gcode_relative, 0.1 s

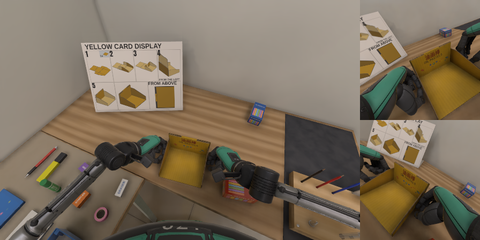R 326 -109 33, 7 34 -94, 100 2 8, 5, tips 15 37 125, 21 57 125, 4 57 125, -13 58 121, -27 60 110. L 365 64 24, -5 -36 -93, -93 36 -8, 0, tips 17 -38 106, 19 -56 108, 6 -44 74, -10 -40 66, -21 -39 59. Base. Head 0 49. Camera 94 0 575, 63 0 -78, 0 -100 0

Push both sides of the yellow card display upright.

T1 G91 G1 X-1.0 Y-4.2 Z0.0 A0.0 B0.0 C0.0 S6.8
T2 G91 G1 X0.3 Y4.1 Z-1.3 A0.5 B0.0 C-0.3 S0.0
